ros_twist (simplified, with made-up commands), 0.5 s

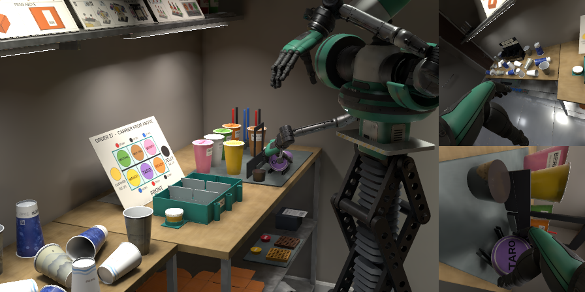R 45 -588 55, -63 -40 -67, 62 -77 -13, 82, tips 14 -2 124, 21 96 125, 4 94 126, -13 91 122, -28 93 108. L 412 179 530, 0 0 -100, -100 0 0, 96, tips 15 12 123, 21 -106 124, 4 -106 125, -13 -107 122, -28 -104 102. Base. Camera 1138 1480 754, -35 -90 -26, -93 37 -1

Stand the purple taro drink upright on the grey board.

right_twist: {linear: {x: -0.024, y: -0.026, z: 0.059}, angular: {x: 0.40, y: -0.37, z: 0.00}}
right_gripper: {position: 0.067}
right_thumb: {thumb_x: 0.000, thumb_y: 0.000, thumb_z: 0.000}
right_index: {index_x: 0.000, index_y: 0.000, index_z: 0.000}
right_middle: {middle_x: 0.000, middle_y: 0.000, middle_z: 0.000}
right_ring: {ring_x: -0.001, ring_y: 0.000, ring_z: 0.000}
right_little: {little_x: 0.000, little_y: 0.000, little_z: 0.000}
left_twist: {linear: {x: 0.000, y: 0.000, z: 0.000}, angular: {x: 0.00, y: 0.00, z: 0.00}}
left_gripper: {position: 0.096}
left_thumb: {thumb_x: 0.000, thumb_y: 0.000, thumb_z: 0.000}
left_index: {index_x: 0.000, index_y: 0.000, index_z: 0.000}
left_middle: {middle_x: 0.000, middle_y: 0.000, middle_z: 0.000}
left_ring: {ring_x: 0.000, ring_y: 0.000, ring_z: 0.000}
left_little: {little_x: 0.000, little_y: 0.000, little_z: 0.000}
cmd_vel: {linear: {x: 0.000, y: 0.000}, angular: {z: 0.000}}
